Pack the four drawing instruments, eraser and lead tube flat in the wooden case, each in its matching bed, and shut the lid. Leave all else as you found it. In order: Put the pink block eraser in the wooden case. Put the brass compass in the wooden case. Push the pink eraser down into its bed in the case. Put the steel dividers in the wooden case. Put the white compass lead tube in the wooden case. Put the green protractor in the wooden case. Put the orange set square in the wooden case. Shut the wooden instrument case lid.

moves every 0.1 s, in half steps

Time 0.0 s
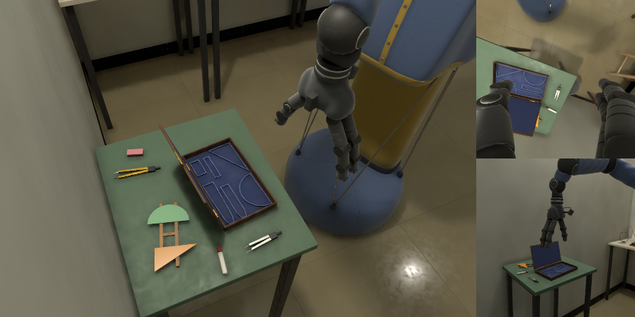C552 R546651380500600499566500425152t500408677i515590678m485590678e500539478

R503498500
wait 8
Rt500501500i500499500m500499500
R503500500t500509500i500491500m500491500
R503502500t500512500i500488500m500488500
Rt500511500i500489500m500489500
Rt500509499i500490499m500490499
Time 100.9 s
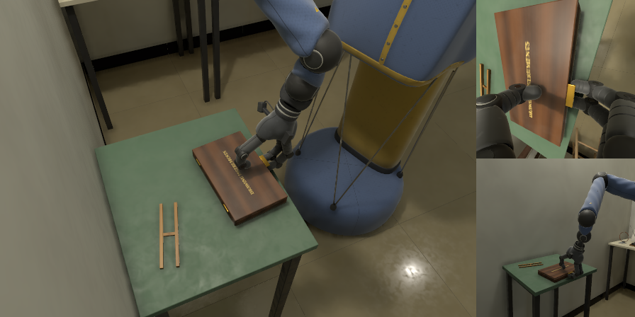C552 R520706407464591480580541543046t500465658i515534661m485534660e484563478

R507498504
R509496502
R510498503
R510498503
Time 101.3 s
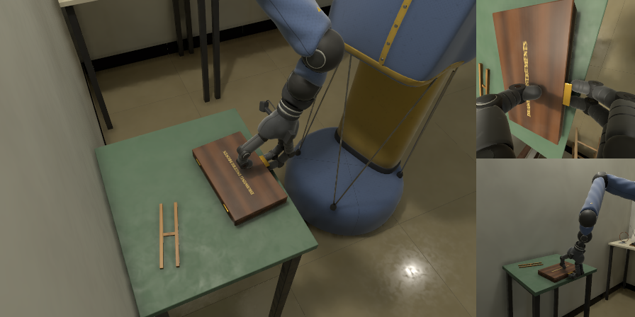C552 R522706407464591480580541543046t500465658i515534661m485534660e485563477

R515496507
R520494511
R515494507
hold
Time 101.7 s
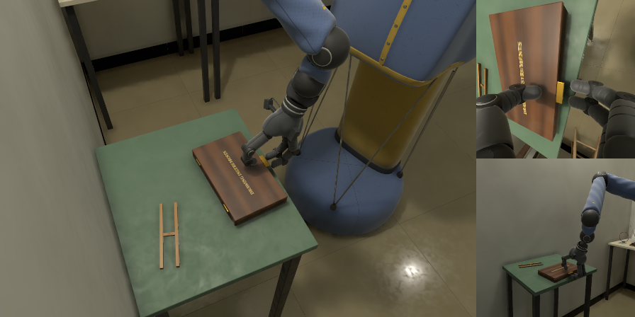C552 R524706409464591480580541543046t500465658i515534661m485534660e486563477

R503498500
hold
R504494501501500498500
R512468505509500486500e483482533
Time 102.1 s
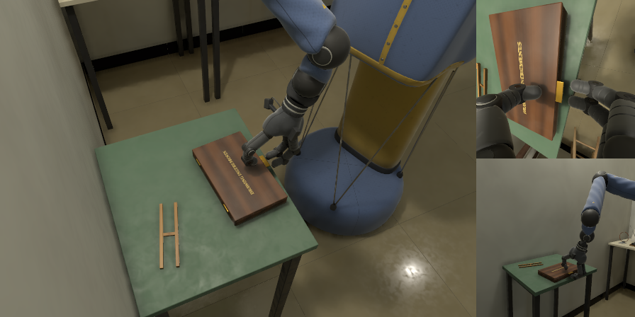C552 R525705409465592482581539543046t500465658i515534661m485534660e486563477

R515436507514500473500t500497503i500505505m500505505e468468564
R512408505517500467500t500493512i500513518m500513518
R504394501518500466500t500482517i500516515m500516515
R498392496519500467500t500473514i500522510m500522510
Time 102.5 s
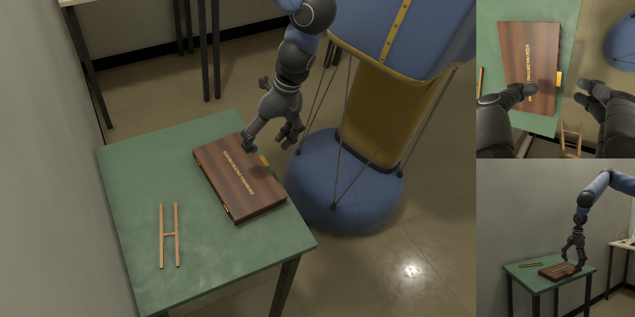C552 R527685411487599493587514547073t500453673i515548676m485548676e479554492

R495402493517500470500t500470507i500526503m500526503e483474556
R497424495512500479500t500471502i500527502m500524502e492480535
R501446498506500489500t500472500i500529500m500527501e499484520
R503472500t500480500i500521500m500522500
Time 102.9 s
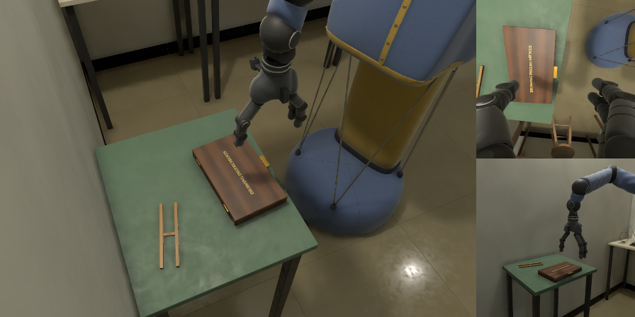C552 R526671410500600500588500548144t500415677i515582679m485580679e477549500

Ri500513499
Rt500496500
Rt500498499
R503496500t500499499
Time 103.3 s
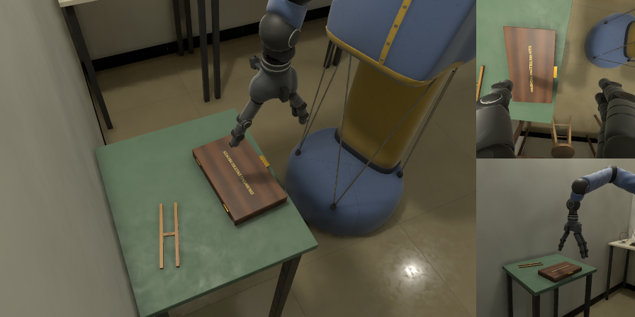C552 R526671410500600500588500548152t500408677i515590678m485591678e477548501

R503496500
hold
hold
hold
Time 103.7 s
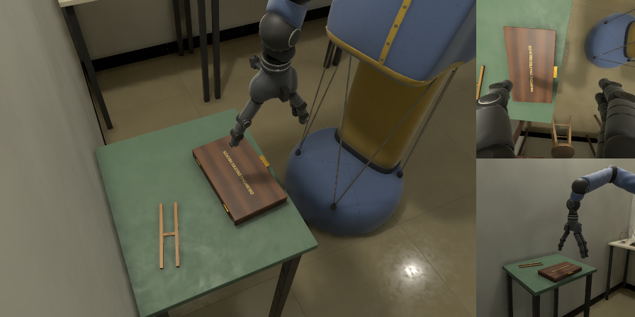C552 R526671410500600500588500548152t500408676i515590678m485590678e478548501

hold
hold
hold
hold
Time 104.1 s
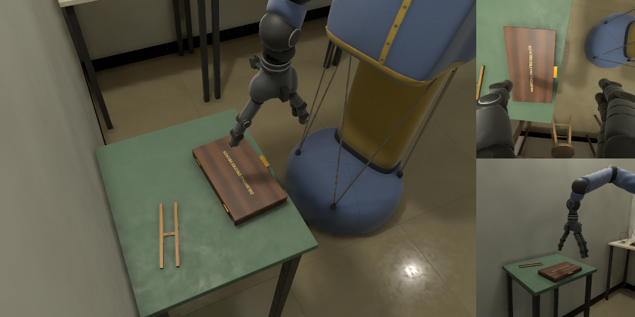C552 R526671410500600500588500548152t500408676i515590678m485590678e478548501

done
